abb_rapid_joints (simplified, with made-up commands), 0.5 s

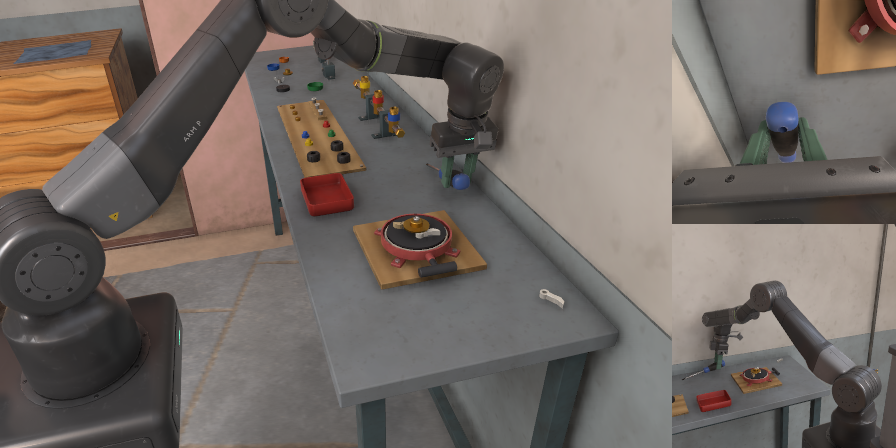R joints -25 64 43 10 69 -67, 714 275 47, 0 17 -98, -100 2 1, 32. Torso joints 470. Base. Camera 309 -584 542, 15 83 -53, 97 -22 -6
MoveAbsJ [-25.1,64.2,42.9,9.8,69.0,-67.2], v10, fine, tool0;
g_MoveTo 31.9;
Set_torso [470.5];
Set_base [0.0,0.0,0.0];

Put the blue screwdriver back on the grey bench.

MoveAbsJ [-27.5,67.9,41.7,0.1,70.5,-62.0], v80, fine, tool0;
g_MoveTo 47.8;
Set_base [-0.1,-0.1,0.0];
